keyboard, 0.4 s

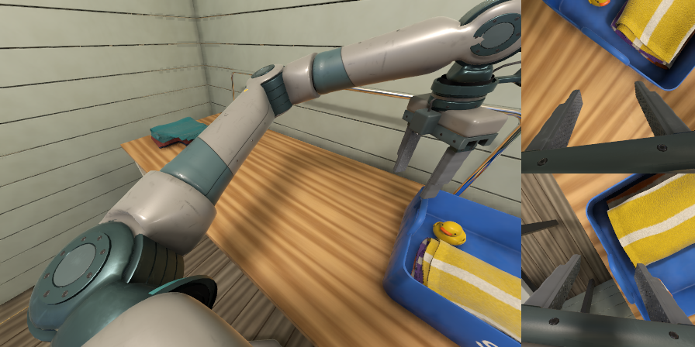R 653 258 -23, 0 100 0, -20 0 98, 80. L 342 251 300, 15 99 1, 4 1 -100, 78. Base. Head 42 38. Camera 500, 0 62 79, 100 0 0

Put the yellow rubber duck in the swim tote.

L> a24 r1 e2 l1 z3
